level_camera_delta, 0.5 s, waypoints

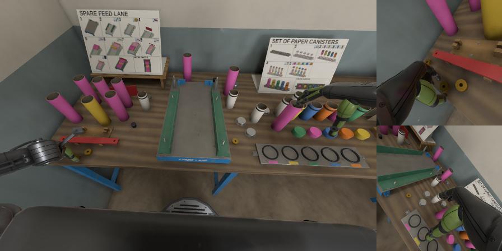R 366 315 252, 0 100 0, -38 0 93, 96, tips 15 -12 123, 21 106 124, 4 106 125, -13 107 122, -28 104 102. L -507 579 239, 0 100 0, 84 0 -54, 22, tips 15 -21 124, 15 -73 125, 6 -44 75, -10 -40 67, -21 -39 60. Base. Head 3 55. Camera 611, 0 82 57, 100 0 0

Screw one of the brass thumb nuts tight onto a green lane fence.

R500500500t500500500i500500500m500500500r500500500l500500500 L500514499500500500490t500494500i500509500m500500500l500500500 B500500500
